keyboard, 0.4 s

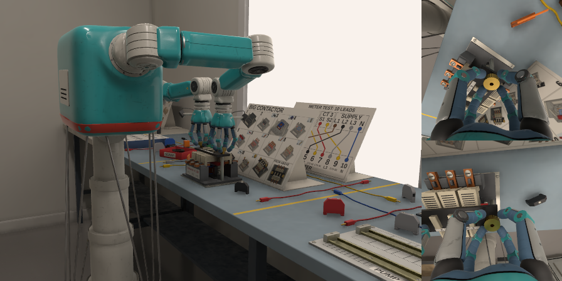R 43 253 1455, 0 100 0, -34 0 -94, 31, tips 0 -23 123, 23 0 123, 0 22 123, -23 0 123. L -32 253 1586, 1 100 0, -33 0 95, 31, tips 0 22 123, 22 0 123, 0 -23 123, -22 0 123. Base. Camera 381, 0 15 99, 100 0 0

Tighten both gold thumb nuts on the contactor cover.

R> x10 thumb 0 6 0 index -6 0 0 middle 0 -2 0 ring 7 0 0 L> r1 w1 x13 thumb 0 -5 0 index -4 0 0 middle 0 6 0 ring 7 0 1
